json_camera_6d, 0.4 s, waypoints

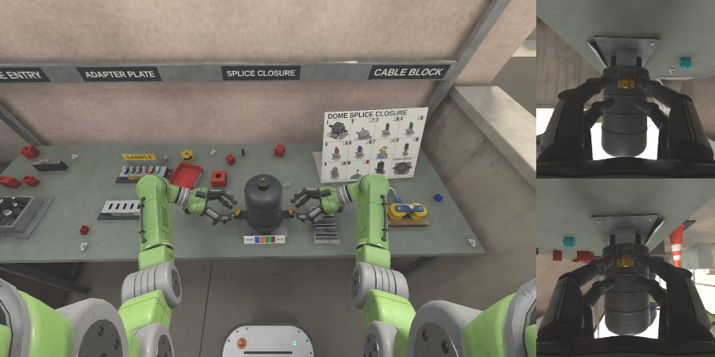R 104 108 792, -85 33 41, 1 79 -61, 31, tips 18 -24 147, 18 23 147, -18 23 147, -18 -24 147. L -133 111 789, 85 32 43, -1 -79 62, 31, tips 18 23 147, 18 -25 147, -18 -24 146, -18 23 147. Base. Head 0 52. Camera 1600, 0 -61 -79
{"right": {"position": [0.104, 0.108, 0.792], "rotation": [0.521, 0.519, 0.678, 0.011, 0.790, -0.613], "gripper": 0.031, "thumb": [0.018, -0.024, 0.147], "index": [0.018, 0.023, 0.147], "middle": [-0.018, 0.023, 0.147], "ring": [-0.018, -0.024, 0.147]}, "left": {"position": [-0.133, 0.111, 0.789], "rotation": [-0.530, 0.528, 0.663, -0.015, -0.788, 0.616], "gripper": 0.031, "thumb": [0.018, 0.023, 0.147], "index": [0.018, -0.025, 0.147], "middle": [-0.018, -0.024, 0.146], "ring": [-0.018, 0.023, 0.147]}, "base": [0.000, 0.000, 0.000], "head": [0.000, 0.909]}

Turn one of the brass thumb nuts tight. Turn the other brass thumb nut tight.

{"right": {"position": [0.071, 0.114, 0.786], "rotation": [0.523, 0.520, 0.675, 0.010, 0.789, -0.615], "gripper": 0.031, "thumb": [0.018, -0.023, 0.146], "index": [0.018, 0.023, 0.147], "middle": [-0.018, 0.023, 0.147], "ring": [-0.018, -0.023, 0.147]}, "left": {"position": [-0.099, 0.105, 0.793], "rotation": [-0.531, 0.527, 0.664, -0.013, -0.788, 0.615], "gripper": 0.031, "thumb": [0.019, 0.023, 0.147], "index": [0.018, -0.023, 0.146], "middle": [-0.018, -0.023, 0.147], "ring": [-0.018, 0.023, 0.147]}, "base": [0.000, 0.000, 0.000], "head": [0.000, 0.909]}
